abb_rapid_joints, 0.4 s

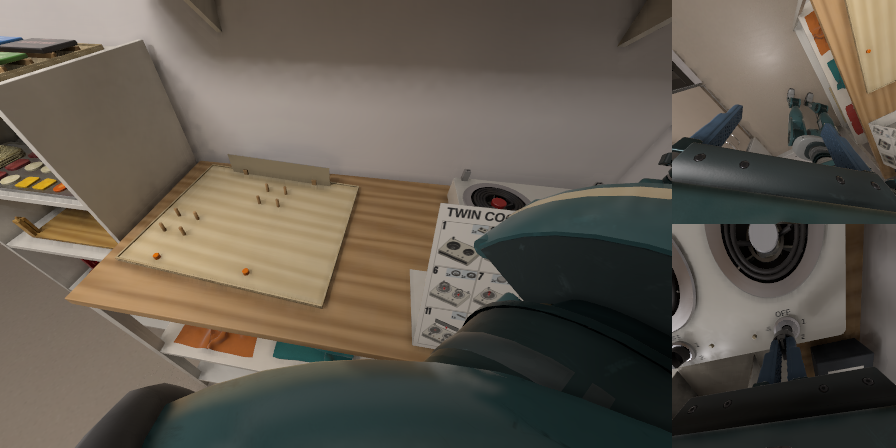R joints 74 114 -102 52 -68 73 -21, 51 -792 149, 0 0 -100, -71 -71 -1, 9. L joints -4 133 35 104 139 -101 34, 328 295 493, 0 0 -100, 0 -100 0, 110. Torso joints 496. Base. Head -34 46. Camera 96 -46 565, 58 -39 -72, -56 -83 0
T_ROB_R: MoveAbsJ [74.4,113.6,-102.3,52.1,-67.8,73.5,-20.6], vmax, fine, tool0;
T_ROB_R: g_MoveTo 8.9;
T_ROB_L: MoveAbsJ [-3.6,132.7,34.9,103.9,139.4,-101.1,34.3], vmax, fine, tool0;
T_ROB_L: g_MoveTo 110.0;
Set_torso [496.0];
Set_base [0.0,0.0,0.0];
Set_head [-34.3,45.7];

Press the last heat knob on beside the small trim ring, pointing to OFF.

T_ROB_R: MoveAbsJ [75.4,112.7,-104.2,50.1,-67.0,73.0,-22.4], vmax, fine, tool0;
T_ROB_R: g_MoveTo 0.0;
